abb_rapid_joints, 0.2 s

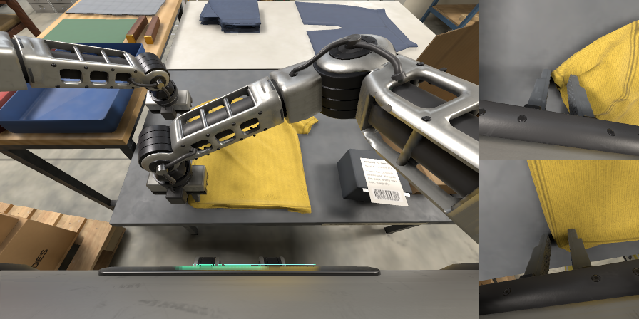R joints 81 -11 -109 91 -100 73 105, 280 125 16, 0 0 -100, 0 -100 0, 26. L joints 89 33 -118 83 -100 53 56, 545 192 16, 26 0 -97, 0 -100 0, 26. Torso joints 410. Base. Head 0 58. Camera 108 0 469, 53 0 -85, 0 -100 0
T_ROB_R: MoveAbsJ [80.9,-11.3,-109.3,91.0,-99.7,72.7,105.1], vmax, fine, tool0;
T_ROB_R: g_MoveTo 25.6;
T_ROB_L: MoveAbsJ [89.4,33.3,-117.9,82.7,-100.4,52.7,56.2], vmax, fine, tool0;
T_ROB_L: g_MoveTo 25.5;
Set_torso [410.3];
Set_base [0.0,0.0,0.0];
Set_head [-0.1,58.1];

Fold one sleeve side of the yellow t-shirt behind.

T_ROB_R: MoveAbsJ [80.7,-11.2,-109.6,91.0,-99.9,72.4,105.1], vmax, fine, tool0;
T_ROB_R: g_MoveTo 19.1;
T_ROB_L: MoveAbsJ [89.2,33.0,-117.9,82.4,-100.5,52.7,56.3], vmax, fine, tool0;
T_ROB_L: g_MoveTo 18.5;
Set_head [-0.1,58.0];
